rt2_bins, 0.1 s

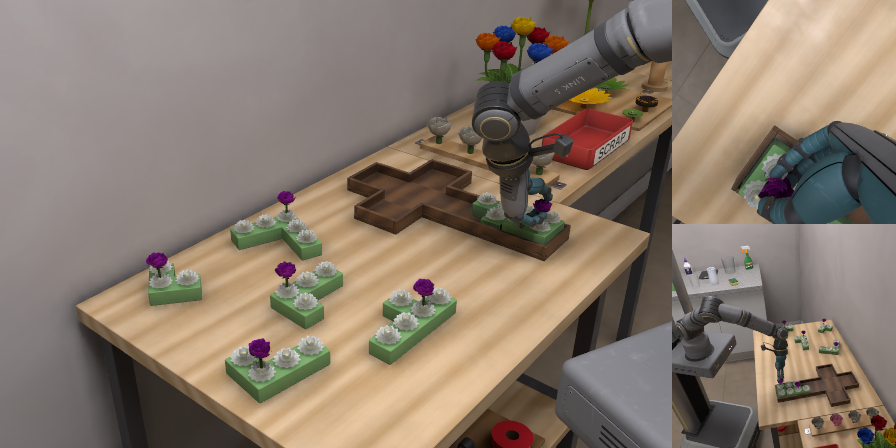R 512 -71 81, 20 -87 -46, -8 45 -89, 16, tips 12 26 104, 18 54 105, 3 54 105. Base. Camera -292 668 647, 78 -38 -49, -44 -90 -1

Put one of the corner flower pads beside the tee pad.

0 128 128 128 128 128 128 253 128 128 128 128 128 128 128 128 128 128 128 128
